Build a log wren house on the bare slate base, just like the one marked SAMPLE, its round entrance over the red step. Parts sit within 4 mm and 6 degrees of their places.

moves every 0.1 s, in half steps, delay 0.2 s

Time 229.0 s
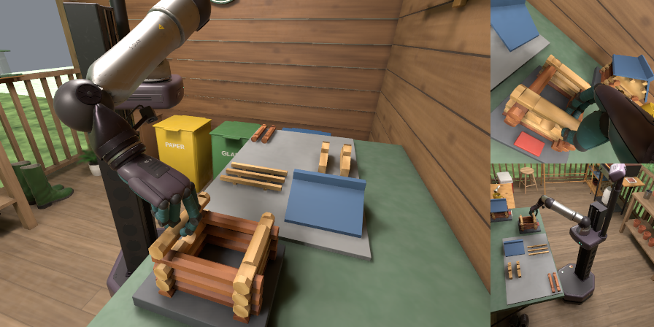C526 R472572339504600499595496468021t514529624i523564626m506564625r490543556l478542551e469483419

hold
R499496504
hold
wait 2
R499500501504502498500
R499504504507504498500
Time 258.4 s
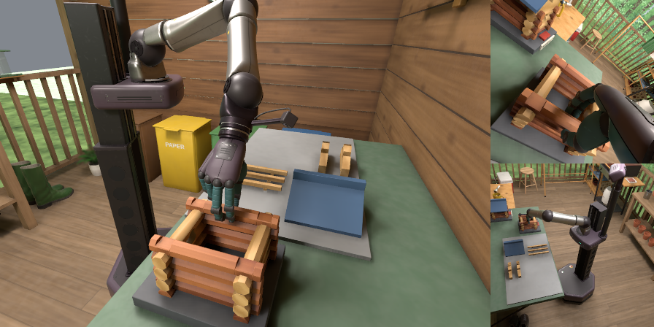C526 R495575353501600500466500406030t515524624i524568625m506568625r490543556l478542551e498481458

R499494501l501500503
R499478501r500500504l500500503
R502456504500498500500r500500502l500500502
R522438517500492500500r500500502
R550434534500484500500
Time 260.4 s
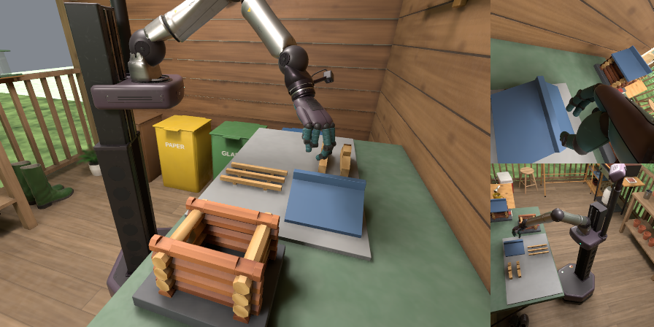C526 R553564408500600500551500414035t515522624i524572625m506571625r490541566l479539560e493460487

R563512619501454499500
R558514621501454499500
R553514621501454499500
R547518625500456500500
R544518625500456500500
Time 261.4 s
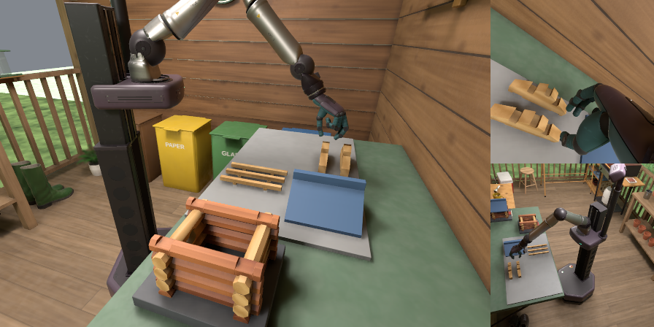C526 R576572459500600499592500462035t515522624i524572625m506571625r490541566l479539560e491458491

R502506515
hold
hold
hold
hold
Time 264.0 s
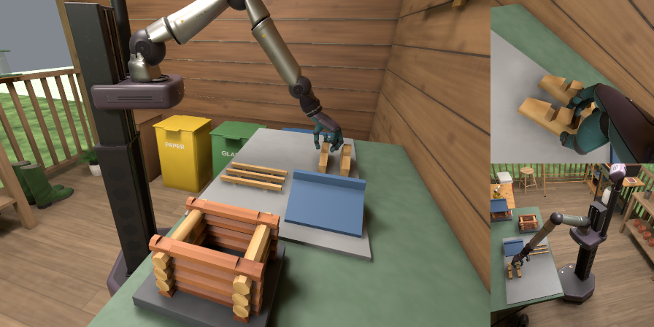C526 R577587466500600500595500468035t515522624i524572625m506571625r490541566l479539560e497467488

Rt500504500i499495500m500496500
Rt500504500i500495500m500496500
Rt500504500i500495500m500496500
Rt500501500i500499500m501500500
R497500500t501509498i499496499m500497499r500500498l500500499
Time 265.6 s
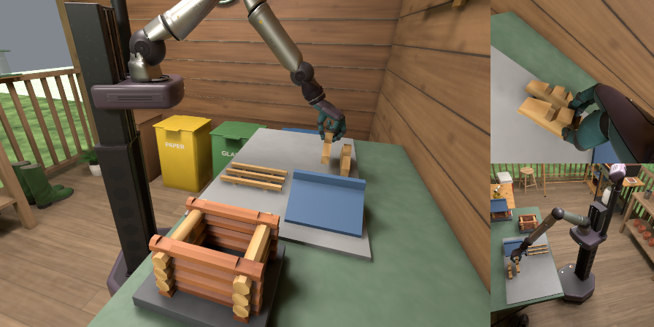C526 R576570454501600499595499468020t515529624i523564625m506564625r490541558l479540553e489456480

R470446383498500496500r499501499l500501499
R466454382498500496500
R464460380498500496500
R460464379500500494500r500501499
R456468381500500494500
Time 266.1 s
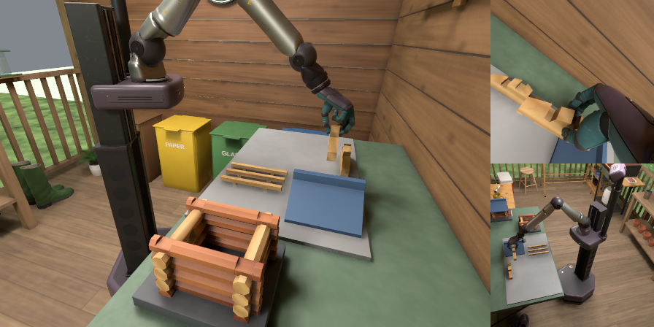C526 R570560431504600499595496468020t515529624i523564625m506564625r490542557l478541551e479450459

R450470381500500494500
R448474384498500496500
R445476384498500496500
R441478386498500496500e438510429
R436480388500500494500e435514432
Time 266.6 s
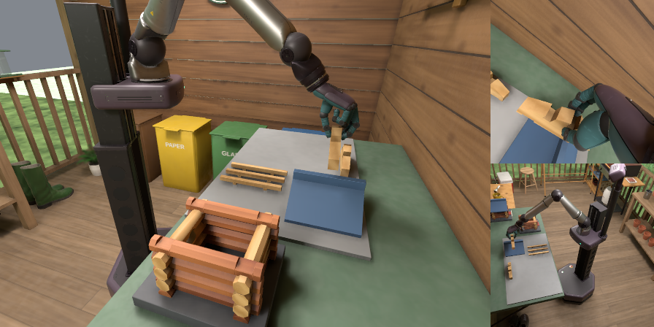C526 R561553405507600498595493469020t515529624i523564625m506564625r490543556l478541551e465450440

R434482388498500493500e432518435
R431486391e431522436
R427488393497500495500
R424488396
R420490397500502494500
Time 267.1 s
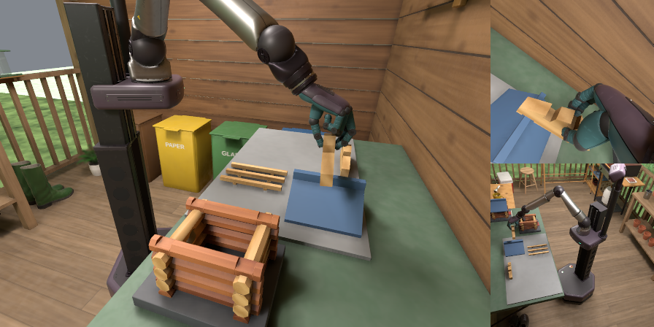C526 R545550377511599496594488469020t515529624i523564625m506564625r490543556l478541551e450454425

R419490399500500494500
R415494400498500493500
R412496403
R409500406498500496500
R408504411498500496500
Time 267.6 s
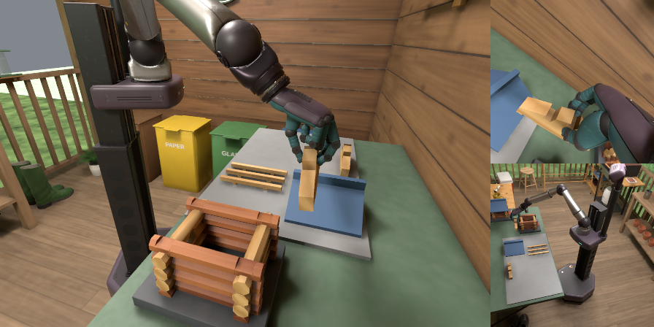C526 R530548356515599495594485469020t515529624i523564625m506564625r490543556l478541551e435461414

R408510416498500496500
R412516425498500496500
R428524442
R451528462
R473520482
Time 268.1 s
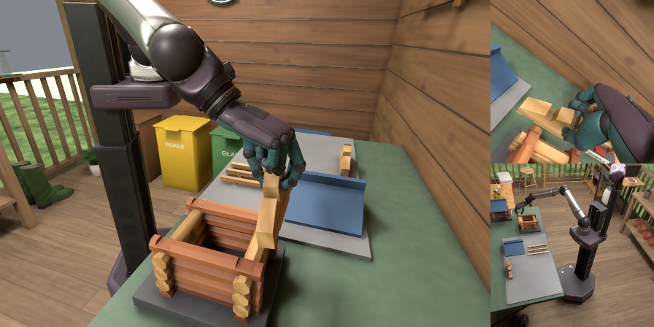C526 R510551337517598494593482469020t515529624i523564625m506564625r490543556l478541551e423470408

hold
R497500500499502499500
hold
hold
hold
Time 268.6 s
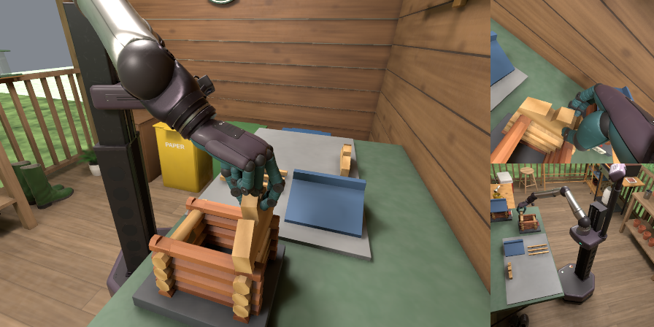C526 R505554333518598494593481469020t515529624i523564625m506564625r490543556l478541551e421473406

hold
hold
R499498504
R500498506i499489497m499489495
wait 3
R499508504500498500500
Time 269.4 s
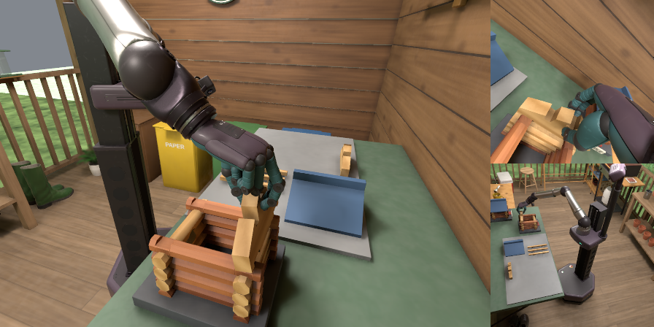C526 R506554334518598494593481468020t515529624i524564625m506564625r490543556l478541551e421472407

R499518504499496499500
R497524503
R496520502
R492514503
R490506505
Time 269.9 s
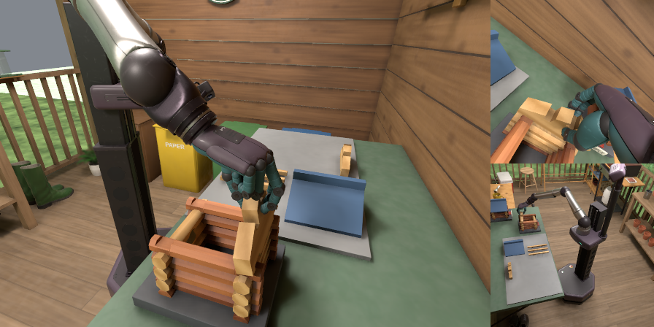C526 R506557334519598494593480470020t515529624i524564625m505564625r490543556l478541551e420475406

R493502505502500504500
R500500503503500508500
R508502499505500515500
R517502496508500521500
R520504496509500524500
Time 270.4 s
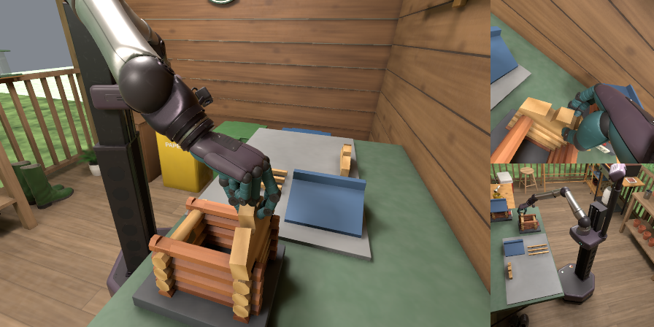C526 R505559334515599495594485470020t515529624i524564625m505564625r490543556l478541551e423475406

R518502497507500522500
R511500499502500515500
R504500501
R501500501500500503500
R499500501
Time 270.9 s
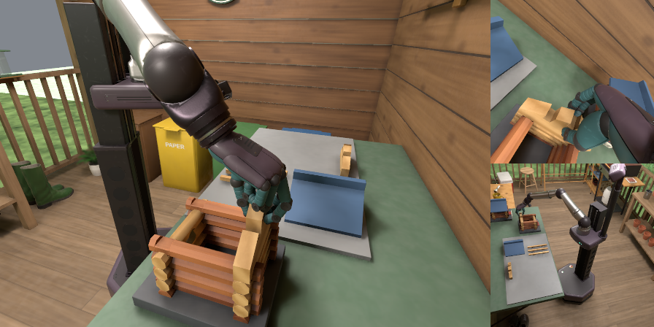C526 R508560333501600500595499470020t515529624i524564625m505564625r490543556l478541551e434475407

hold
Rt501516496i499492498m500493497
Rt500505499i500497499m500497499
Rt500499500i500501500m500501500
Rt500497500i500503500m500503500
Rt500496500i500505500m500505500
Rt500494500i500507500m500507500r500500503l500500503
Rt500496500i500505500m500505500r500499504l500499503
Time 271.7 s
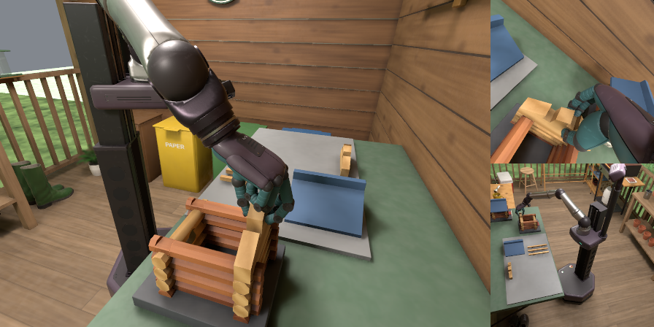C526 R508560333500600500595500470026t515526624i524567626m506567625r490543556l478541551e435476407

Rr500498507l501498506
R499494501t501500500m501500500r500499504
R499476501r500501503l500500503
R500454503r500500502l500500502
R502420507r500500502l500500502
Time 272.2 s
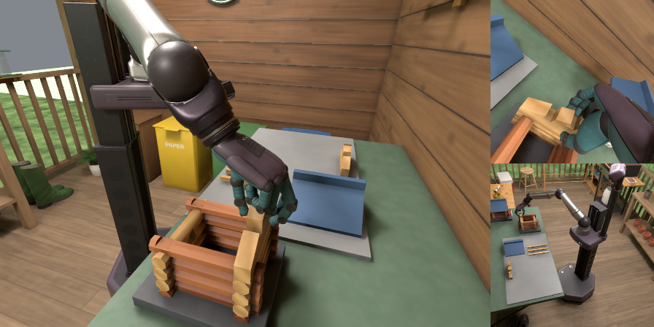C526 R508559333500600500595500470035t515522624i524572626m506571625r490541563l479539557e435475407

R507400517
R525396541r500499501
R545412570r500499501
R561440594
R569466606
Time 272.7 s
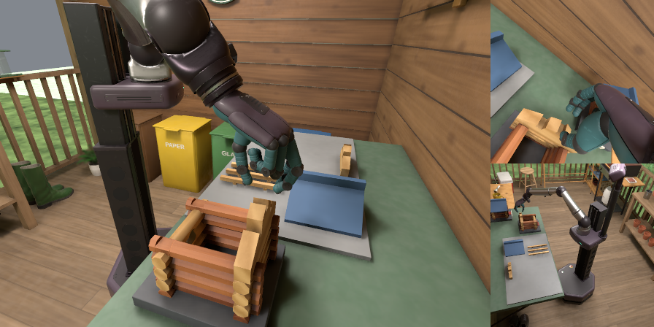C526 R510542337500600500595499469035t515522624i524572626m507571625r490541565l478539559e436463413

R573486610
R575498612
R575508614
R575514614
R575520614
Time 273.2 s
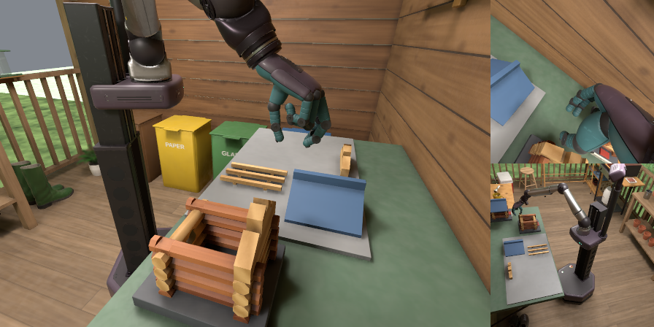C526 R526537360500600500595500469035t515522624i524572626m507571625r490540566l479539559e442451424

R572522612500502500500
R572526612
R572528612
R572530612
R572532612
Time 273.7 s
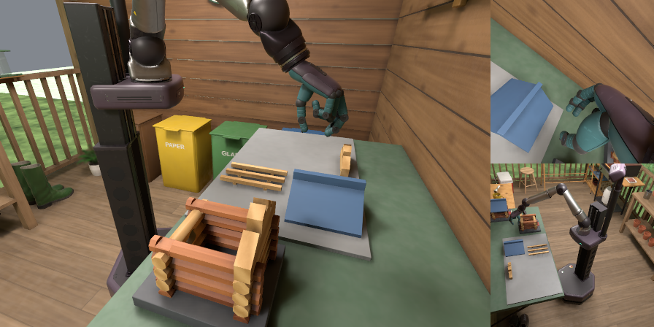C526 R545543387500600500595500469035t515522624i524572626m507571625r490540566l479539559e454446435

R572534609
R572536609
R570538608
R570538608
R570540608
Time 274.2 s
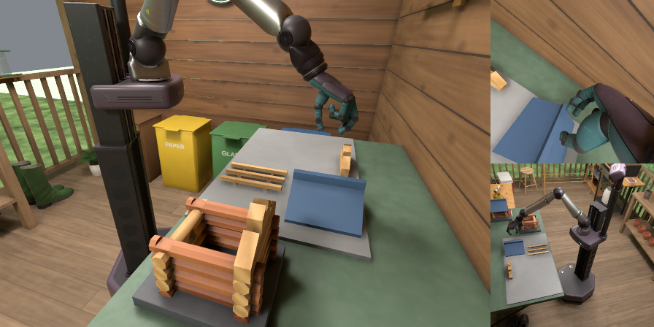C526 R562551411500600500595500469035t515522624i524572626m507571625r490540566l479539559e469448447

R570540608
R570544608
R569544606
R569548606
R567548605
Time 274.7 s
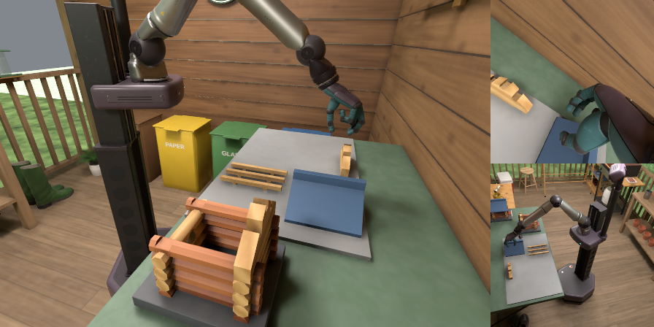C526 R576559432500600500595500469035t515522624i524572626m507571625r490540566l479539559e485454463

R567550602
R562548595
R551544578
R536536556500502500500
R519522530
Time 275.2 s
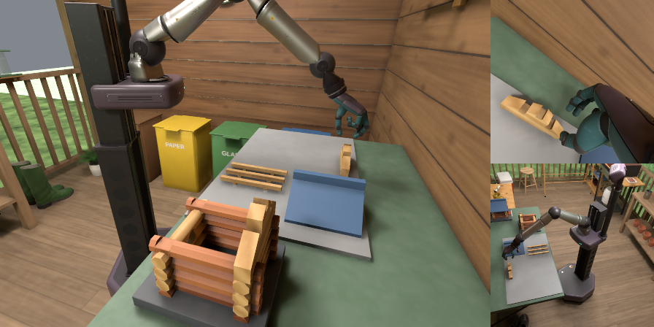C526 R591571455500600500595500469035t515522624i524572626m507571625r490540566l479539559e497467480

hold
hold
hold
hold
hold
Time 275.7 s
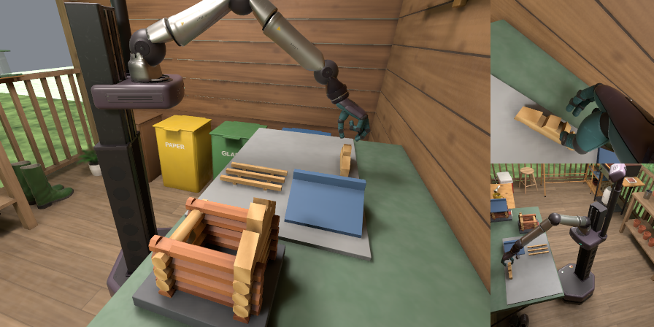C526 R595575460500600500595500468035t515522624i524572626m507571625r490540566l479539559e499470484

R497500497
R496500496
hold
R497498497
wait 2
R499514499
R499530499
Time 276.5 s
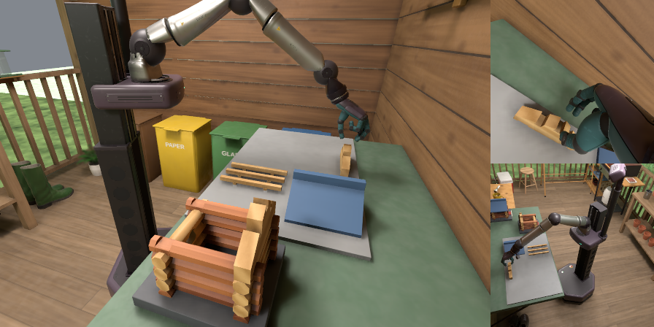C526 R595575460500600500595500468035t515522624i524572626m507571625r490540566l479539559e499470484

R497550500
R497558500
R497552500
R497540500
R497522500
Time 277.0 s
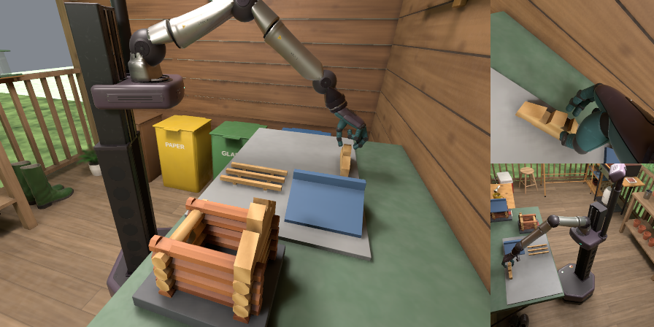C526 R595585460500600500595500468035t515522624i524572626m507571625r490540566l479539559e501477483

hold
hold
hold
Rt500505500i500494500m500496500
hold
Rt500505500i500494500m500496500
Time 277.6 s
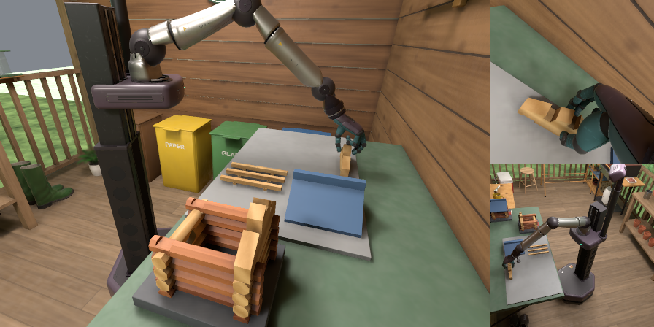C526 R595588460500600500595500468030t515524624i524569626m507569625r490540566l479539559e502479483

Rt500504500i500494500m500496500
Rt500504500i500494500m500496500
Rt499500500i500499500m500496501
Rt500501499i499498499m499500500
Rt500510497i499493498m499497498r500500499
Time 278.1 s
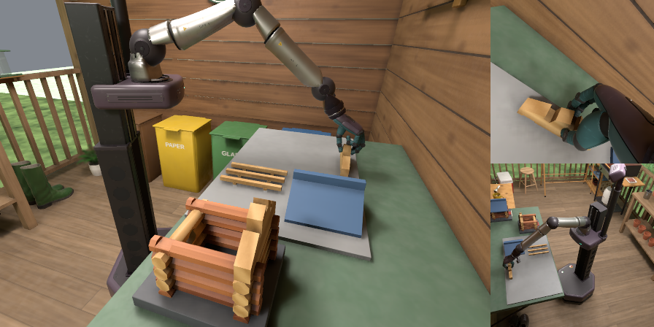C526 R595587460500600500595500468023t515526625i524564626m506564626r490540566l479539559e502479483

Rt501519495i499490497m500494497r500500497l500500497
Rt502523493i498487496m500491496l501500497
R497488495r500500497
R495470490m499491496r500500497l501501498
R487448475l501500498
R476428455r500500497l500500498
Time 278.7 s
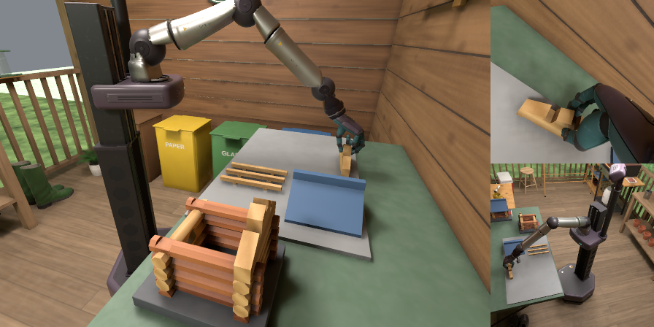C526 R595586459500600500595500468020t515529624i524563626m506564625r490540562l479540556e502478483

R463418433500500503500l500500498
R454416416r500501497l500500498
R448420408502500504500
R443426404m500491497l500501498
R439432403502498504500
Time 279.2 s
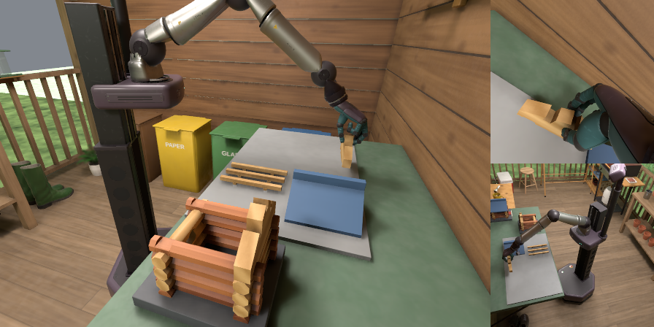C526 R588571447499600500595501468020t515529624i524563626m506564625r490540558l479540553e494464472

R435436402502498504500r499501499
R432440402503500505500
R429444402
R426448402502500504500r500501499l500501499
R423450403502500504500
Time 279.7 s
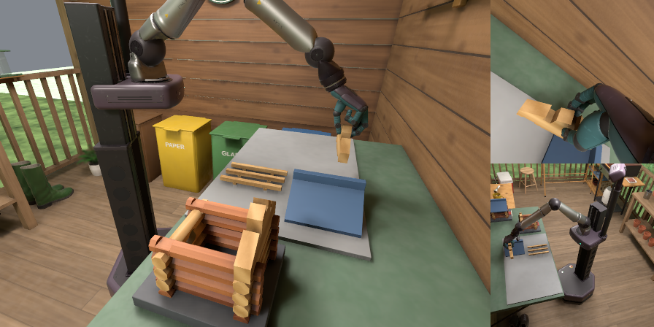C526 R575557425496600501595504468020t515529624i524563626m506564625r490542557l478541551e480453456

R422454404502500504500
R419456404502500504500
R416458407502500504500
R414460407502500504500
R411462410502500504500
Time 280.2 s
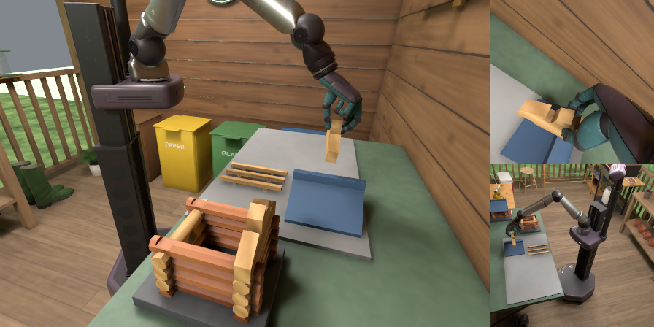C526 R558547404493600502595507468020t515529624i524563626m506564625r490542556l478542551e466447444

R408464411502500504500
R405466414502500504500
R403468414502500504500
R400472417500500506500
R399476418500500506500
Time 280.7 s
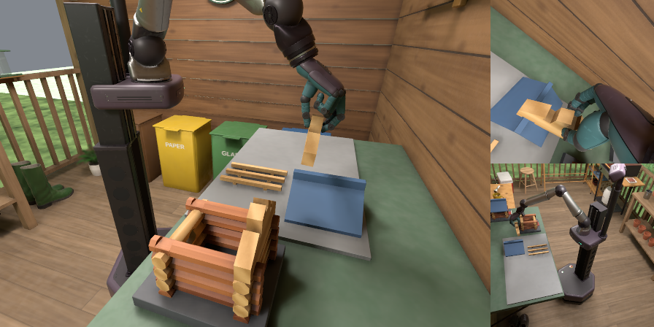C526 R538539384490599504594511468020t515529624i524563626m506564625r490542556l478542551e453445436

R398478423502500504500
R393480424502500504500
R389486426502500504500
R389490429502500504500
R387496432502500504500
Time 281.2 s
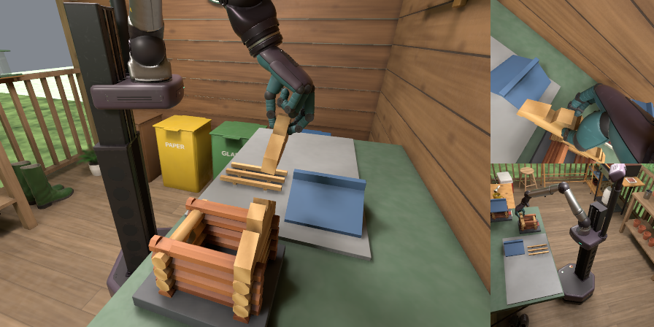C526 R515535366486599504594514468020t515529624i524563626m506564625r490542556l478542551e442445430

R386504436502500504500
R386518439502500504500
R389534444502500504500
R401554452
R418574462500500503500t504521493m499491496r500501500
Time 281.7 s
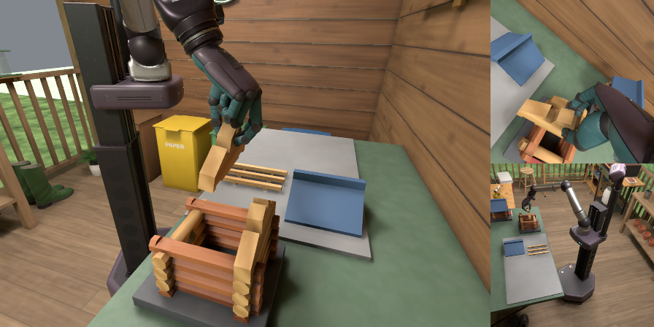C526 R490536351483598506593518469020t515529624i524563626m506564625r490542556l478542551e431448424

R442582475
R467574489
R484552497
R496526502
hold
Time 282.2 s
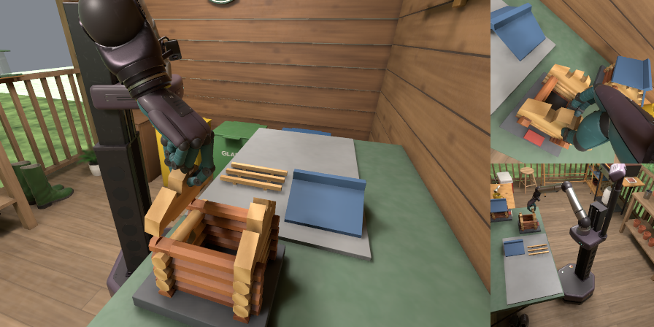C526 R476552344482598506593519469020t516529624i524563626m506564625r490543556l478542551e426455417

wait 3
R500498503
R500498506
hold
hold
Rt502521493
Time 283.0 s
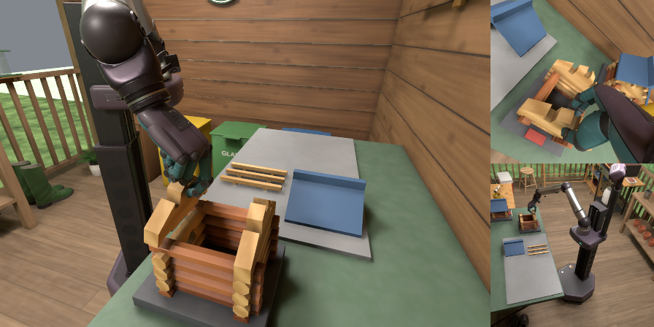C526 R476554344482598506593519469020t516529624i524563626m506564625r490543556l478542551e426456417

hold
hold
R500508503503500500500
R500520503
R501526501503500500500
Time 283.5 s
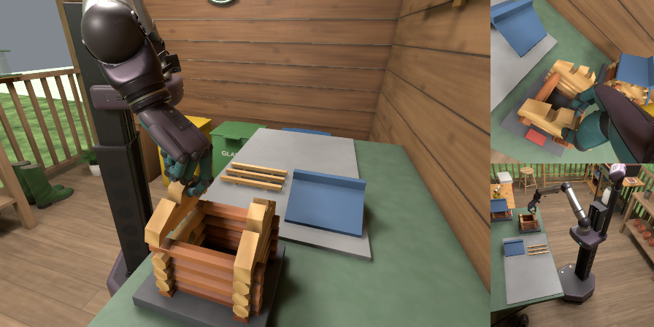C526 R476555344482598507593519469020t515529624i524563626m506564625r490543556l478542551e426456417

R501522501
R506514500
R508506499
R506500500498500496500
R499500501497500492500
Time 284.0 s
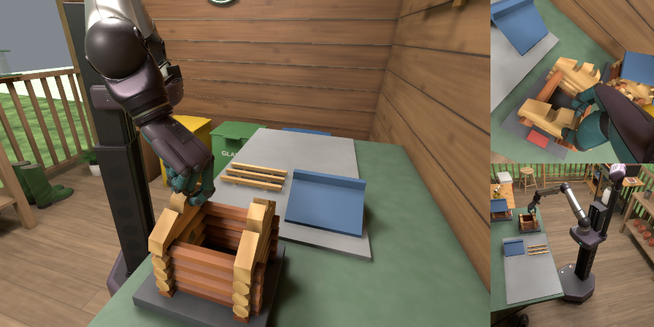C526 R477559344482598508593520469020t515529624i524563626m506564625r490543556l478542551e427459415

R488500505495502485500
R482502508493500478500
R481504510493500475500
R482504508493500478500
R488502505495500485500
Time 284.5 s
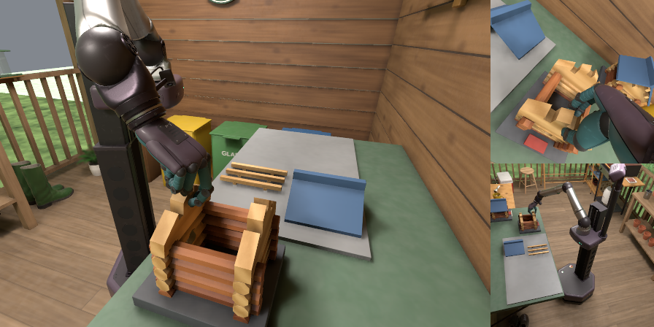C526 R475560344495600504595505468020t515529624i524563626m506564625r490543556l478542551e419459414

Rt501521493
hold
hold
hold
hold
hold
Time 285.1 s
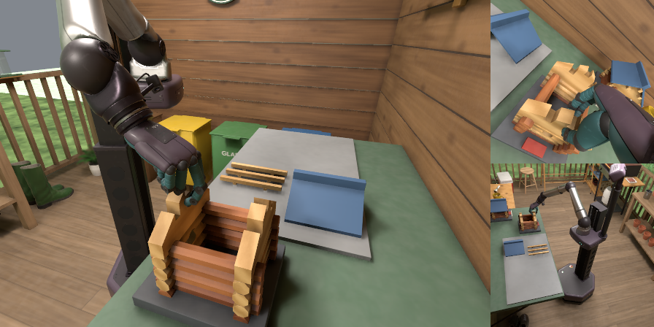C526 R474560345500600502595500468023t515527624i524564626m506565625r490543556l478542551e413459414

R500500503
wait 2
Rt501511497i499493498m500495498
Rt501500500i500499500m500499500
Rt500498500i500502500m500502500
Rt500496500i500504500m500504500
Rt500494500i500509500m500507500r500499502l500499501
Rm500506500r500500504l501497503
Rt500498500i500504499r500499504l500499504
Rm501501500r500498506l500499503
R500488503i500499500r500498505l501499506
R500468503r500499504
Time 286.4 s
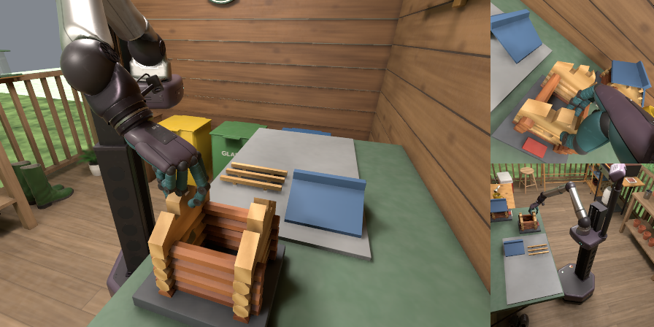C526 R474560345500600502595500468035t515522624i524572625m506572625r490542560l478540554e413459414

R502438507
R504408514500502500500r500500502
R514408539500504500500
R529430573500508500500
R540468605500512500500
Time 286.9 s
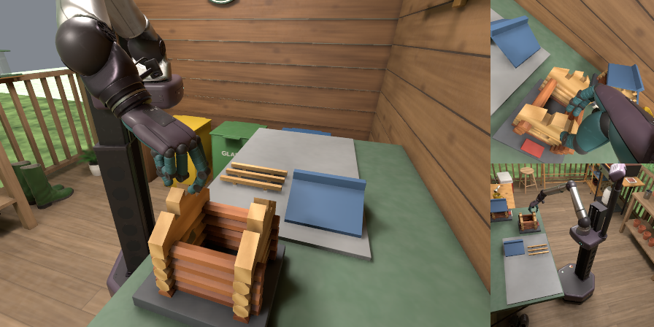C526 R475547347500600502594500467035t515522624i524571626m507572625r490540566l479539559e414451420

R548500620500518500500
R550524624500524500500
R549536623500528503500
R546544620500534503500
R547548619500540500500
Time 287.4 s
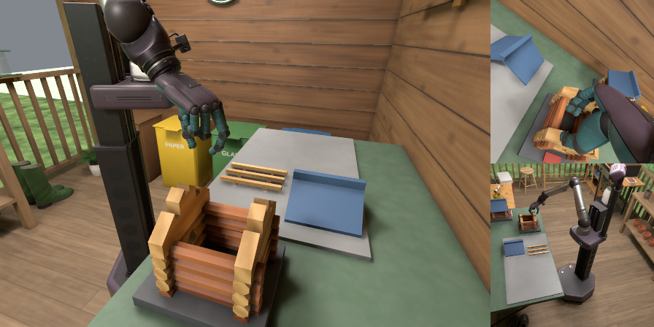C526 R485547372501600502589500454035t515522624i524571626m507572625r490540566l479539559e418438434

R544550614500544500500
R539548607500544500500
R536546598499546501500
R534546591499546501500
R532544584499546501500e604504549
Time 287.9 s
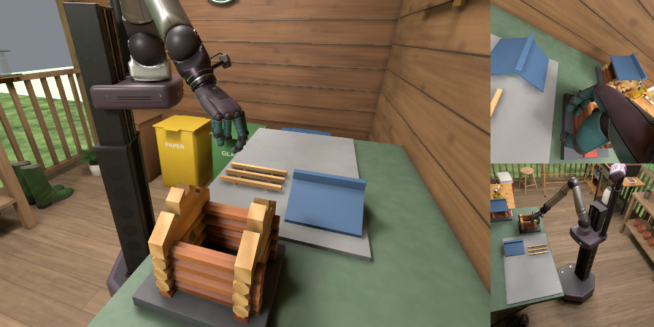C526 R495557396501600502569501428035t515522624i524571626m507572625r490540566l479539559e434433444

R530544580499546501500e593510542
R527544578499546501500
R526544576499546501500
R526542574499546501500
R526542571500548503500
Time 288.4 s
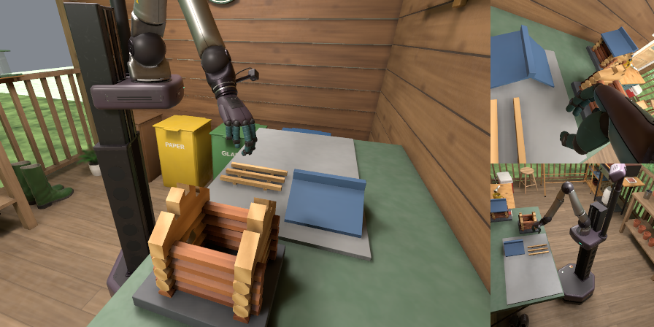C526 R502566412501600501543500410035t515522624i524571626m507572625r490540566l479539559e455435453

R526544571501548501500
R527546572500546500500
R524546572499546501500
R527546572499546501500
R526548571501546501500
